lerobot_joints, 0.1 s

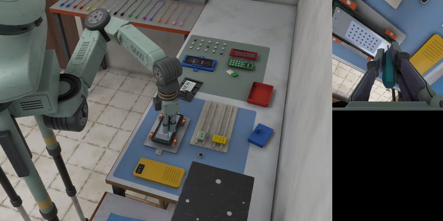R joints -71 108 75 134 66 88 -70, 550 -2 100, 0 0 -100, 9 -100 0, 12. Torso joints 605. Base. Camera 402 -781 926, 13 72 -69, 98 -19 -1
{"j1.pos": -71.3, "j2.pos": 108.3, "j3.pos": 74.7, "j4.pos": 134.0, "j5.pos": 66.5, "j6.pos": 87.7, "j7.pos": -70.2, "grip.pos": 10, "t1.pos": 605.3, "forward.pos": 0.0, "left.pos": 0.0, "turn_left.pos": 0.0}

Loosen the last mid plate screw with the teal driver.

{"j1.pos": -71.4, "j2.pos": 109.0, "j3.pos": 75.1, "j4.pos": 134.1, "j5.pos": 66.3, "j6.pos": 87.0, "j7.pos": -97.4, "grip.pos": 0, "t1.pos": 605.4, "forward.pos": -0.2, "left.pos": 0.1, "turn_left.pos": 0.0}
